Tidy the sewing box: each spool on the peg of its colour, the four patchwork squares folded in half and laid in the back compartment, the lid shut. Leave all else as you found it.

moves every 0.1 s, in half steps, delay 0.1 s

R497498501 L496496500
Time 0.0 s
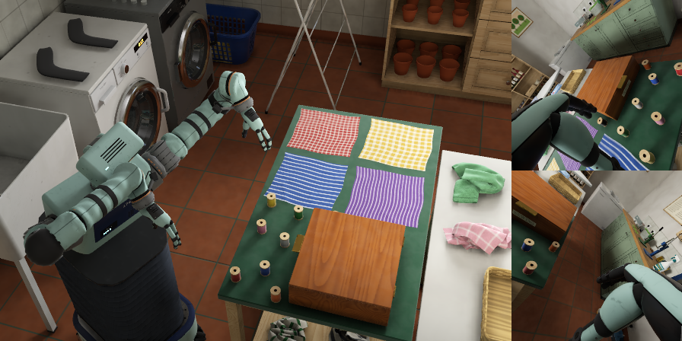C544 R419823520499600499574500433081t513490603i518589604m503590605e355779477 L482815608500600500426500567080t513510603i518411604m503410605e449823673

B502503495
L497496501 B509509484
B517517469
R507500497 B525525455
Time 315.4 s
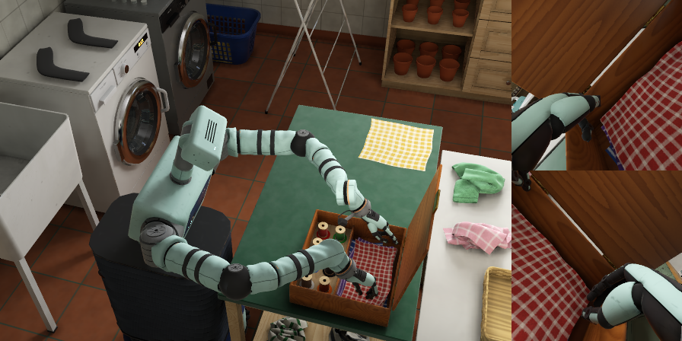C544 R561872501506600498595494470009t512529605i518550605m503551605e470816474 L576872551506600499405506530000t534429578i523401599m504466569e520834628

Lt497502500m500500494
Rt501500500i500501500 Lt500503501m500499495
Rt512505499i501512502m500504502 Lt500502501
Rt532518492i502534499m500523505
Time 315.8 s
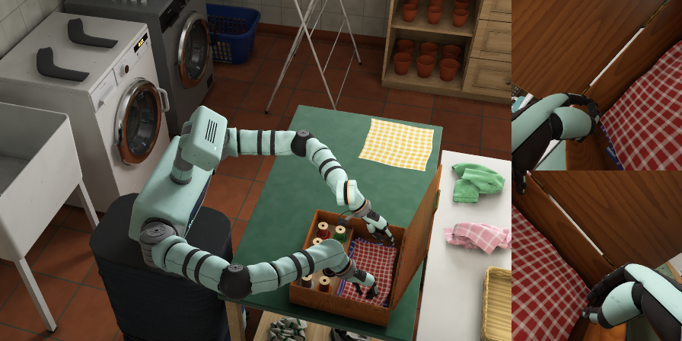C544 R561872501506600498595494470009t512529605i518550605m503551605e469816474 L576872551506600499405506530000t528433578i525408602m505466555e520834628

Rt541532480i503553488m500549500
Rt531543468i503553479m500567483
Rt506545462i503538478
Rt493531474m501528484
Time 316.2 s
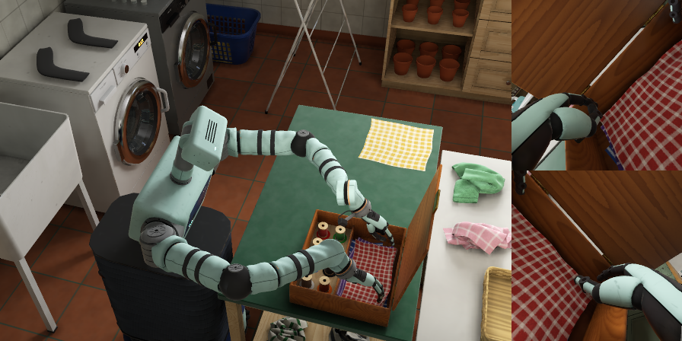C544 R561872501506600498595494470030t555555589i521599598m503596607e469816474 L576872551506600499405506530000t528434579i525408602m505466553e520834628

Rt493515487i500503498
Rt496503499i501499501m501503498
Rt497494508i501490509m500467509
Rt490488513i502486511m500427491
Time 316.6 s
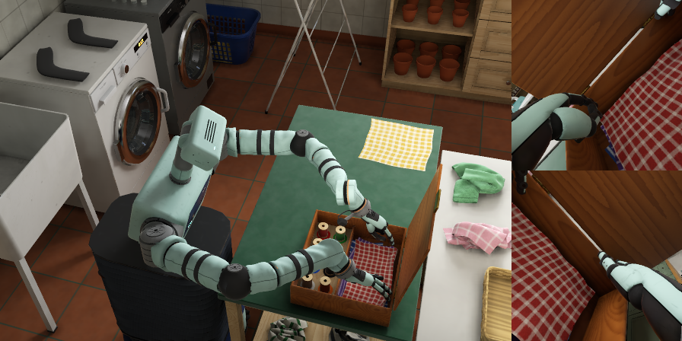C544 R560872501505600498595494470017t550585564i522615587m504615598e469816474 L576872551506600499405506530000t528434579i525408602m505466553e520834627

Rt482483513i502482512m501424461
Rt482486509i501488507m502451450
Rt487493502i500491504
Rt493496501i500495502
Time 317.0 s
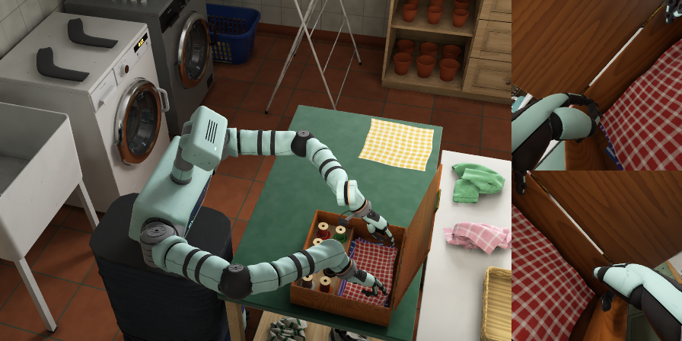C544 R561872501506600498595494470000t533570578i524597600m505535570e469816474 L576872551506600499405506530000t528434579i525408602m505466553e520834628

Rt498498500m500500494
Rt500498501 L499498502
R502502497 L504502500499500502500
R508510495502500501500 L511506497
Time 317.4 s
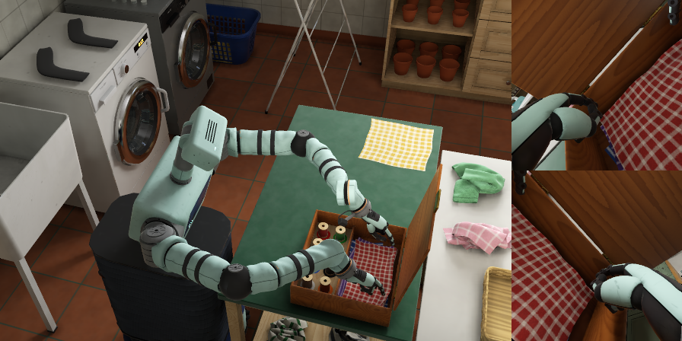C544 R561872501506600498595494470000t527567579i524592602m505533555e469816474 L577872551506600499405506530000t528434579i525408602m505466553e520834628

R509516493m500500499 L514512497
R509518493 L514516497
R507516497 L509518496
R504516498 L505516499
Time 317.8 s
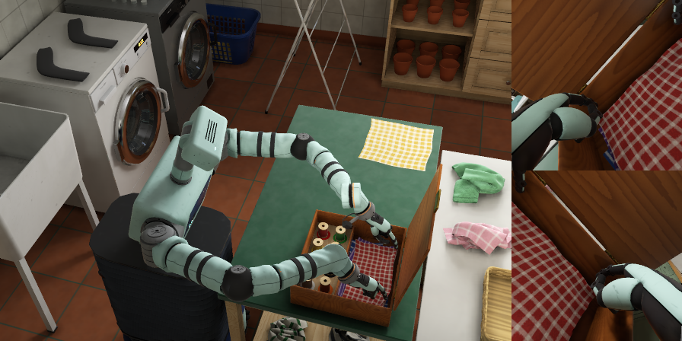C544 R563876499505600499595495470000t528566580i524592602m505533554e471819475 L580875550505600498405505530000t528434579i525408602m505466553e520836625

R501514498 L502514501
R499514502 L499514502
R498514503 L499516502
R497516501 L497516501
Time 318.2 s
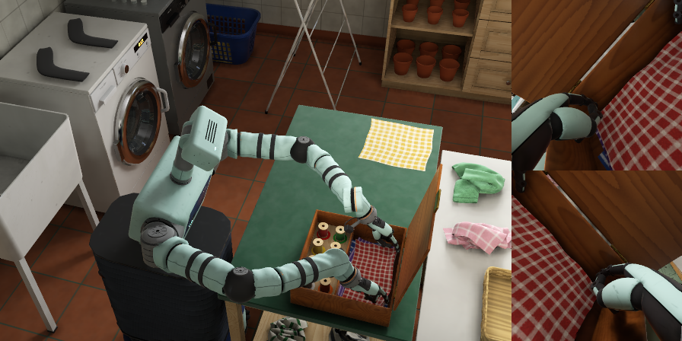C544 R564880499505600499595495470000t528566580i524592602m505533554e472821476 L581879550505600498405505530000t528434579i525408602m505466553e520838624

R497514501 L497512501
R497510501 L497510501
R497506501 L496506502
hold
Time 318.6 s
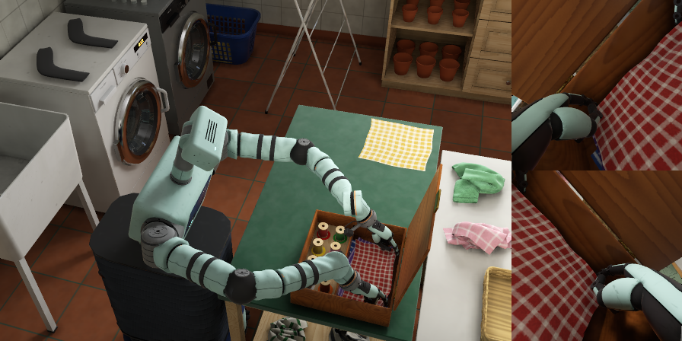C544 R564884499505600499595495470000t528566580i524592602m505533554e472823476 L581883550505600498405505530000t528434579i525408602m505466553e520840624

hold
hold
R492496502 L495496501
R489496503 L491496504e501496498
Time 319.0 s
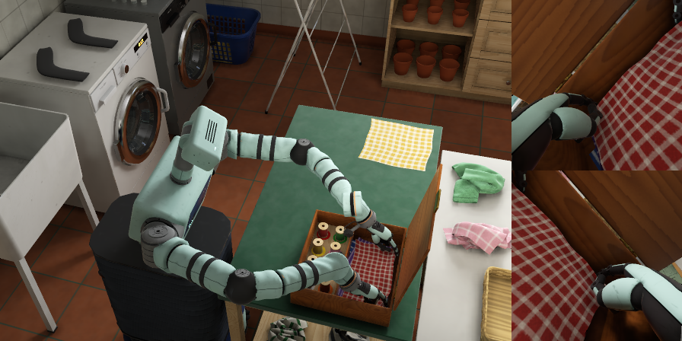C544 R564884499505600499595495470000t528566580i524592602m505533554e472824476 L581884550505600498405505530000t528434579i525408602m505466553e520841624

R485496505 L487496506
R482496508 L484496504
R480496507 L483496506
R481496505 L484496507
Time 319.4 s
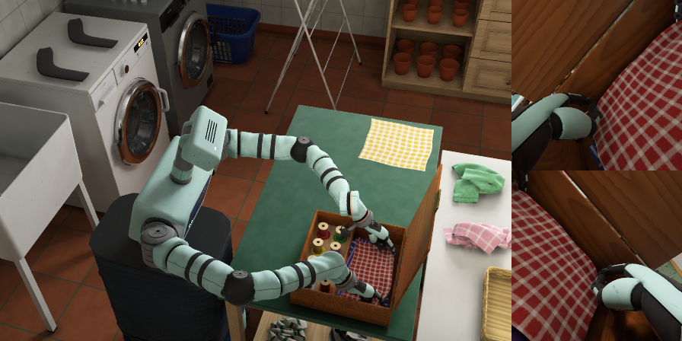C544 R561884500505600499595495470000t528566580i524592602m505533554e471823474 L578884551505600498405505530000t528434579i525408602m505466553e520840626

R483496506 L483496506
R483496506 L483496506
L488496505
hold
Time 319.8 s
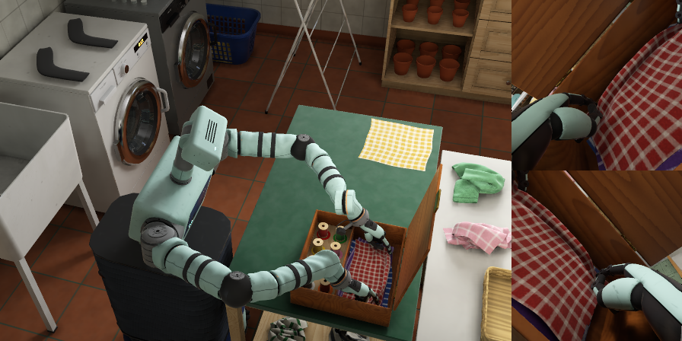C544 R558884501505600499595495470000t528566580i524592602m505533554e469821472 L575883552505600498405505530000t528434579i525408602m505466553e520840629

hold
hold
hold
R497494510 L492496498
R495494516497500501500 L488494493
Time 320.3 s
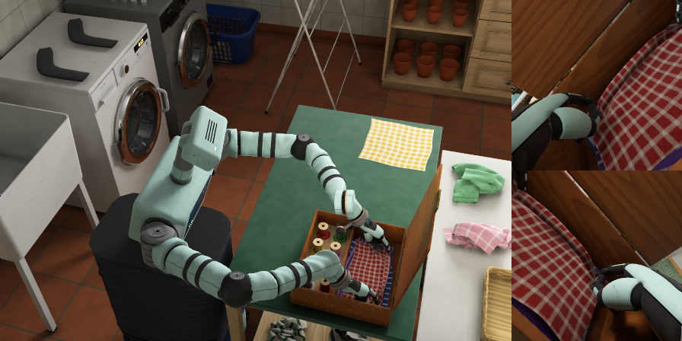C544 R558884501505600499595495470000t528566580i524592602m505533554e469821472 L575883552505600498405505530000t528434579i525408602m505466553e520840629

R494496518 L486494492
R493498519 L484496493
R493496519 L482496494
R493494519 L482496494
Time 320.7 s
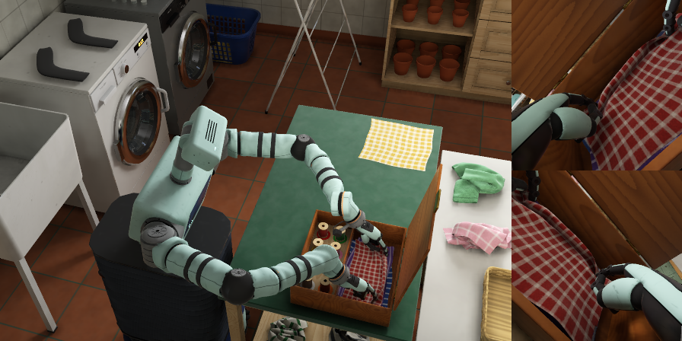C544 R557884505505600498595495470000t528566580i524592602m505533554e470821474 L572883550505600498405505530000t528434579i525408602m505466553e520839628

R493496516 L484496495
R490494513 L488494497
R493486508 L494486499
R499478502 L498476499
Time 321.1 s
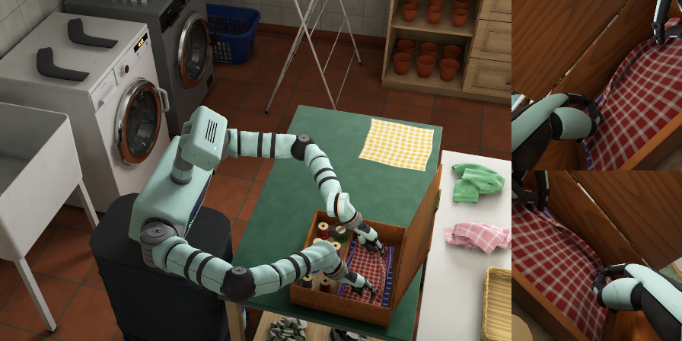C544 R555883508505600498595495470000t528566580i524592602m505533554e471820475 L570882549505600498405505530000t528434579i525408602m505466553e520839628

R502470497 L501470503
R501462494 L501466505
R497460493 L499462509
R494462494 L497464510
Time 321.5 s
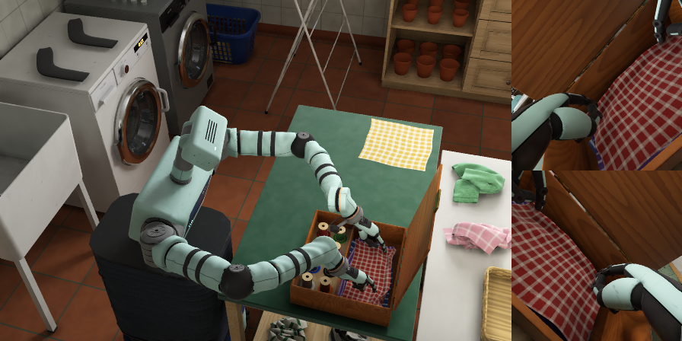C544 R556876507505600498595495470000t528566580i524592602m505533554e470817475 L570876549505600498405505530000t528434579i525408602m505466553e520836628

R495474497 L496478507
hold
hold
hold
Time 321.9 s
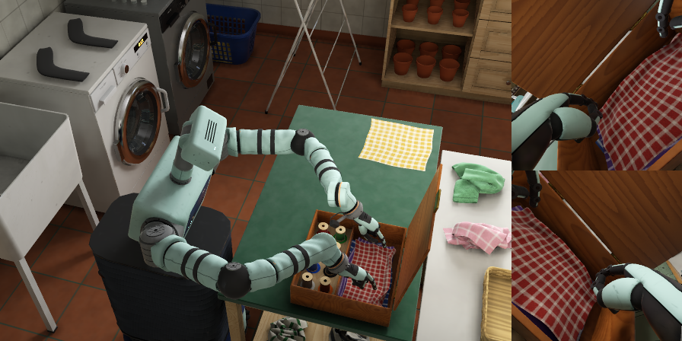C544 R556873506505600498595495470000t528566580i524592602m505533554e469814474 L570873550505600498405505530000t528434579i525408602m505466553e520834629

R496486500 L495484501501500503500
R491474499502500501500 L489472503
R488468500501500503500 L489468503501500503500
R490468501501500503500 L489468503
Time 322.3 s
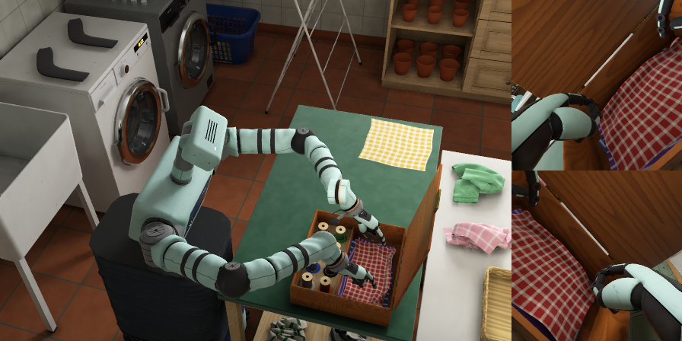C544 R555870506504600499595496470000t528566580i524592602m505533554e468813474 L569869550503600499405504530000t528434579i525408602m505466553e520833629

R492470502501500503500 L489468503501500503500
R492472502501500503500 L490472501
R495482501 L493482500
hold
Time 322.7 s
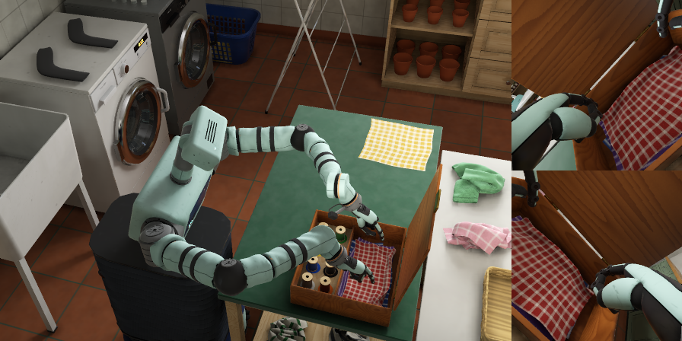C544 R553864506502600499595498470000t528566580i524592602m505533554e467810474 L567864551502600499405502530000t528434579i525408602m505466553e520829629

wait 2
Lt499502502i499500500m500501501
Lt499514514i498501501m500502510
Lt495535525i495502502m499492535
Lt491557524i494504502m499465548
